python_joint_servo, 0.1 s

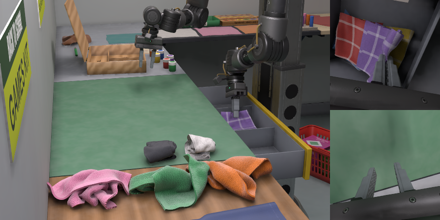R joints 0 18 -36 112 56 -100 -95, 377 -241 882, 14 -3 -99, 97 -21 14, 36. L joints 8 9 -93 82 -23 -96 104, 129 88 729, 18 38 -90, -15 -90 -41, 3. Torso joints 932. Base. Camera 1090 1719 1437, -35 -87 -34, -92 38 -1
right.servo_j([-0.002, 0.311, -0.629, 1.950, 0.976, -1.743, -1.655])
right.gripper.move(0.036)
left.servo_j([0.139, 0.152, -1.629, 1.424, -0.394, -1.679, 1.812])
left.gripper.move(0.003)
torso.move(0.932)
base.move(0.000, 0.000, 0.000)

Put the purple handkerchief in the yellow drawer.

left.servo_j([0.129, 0.105, -1.621, 1.339, -0.383, -1.691, 1.807])
left.gripper.move(0.004)
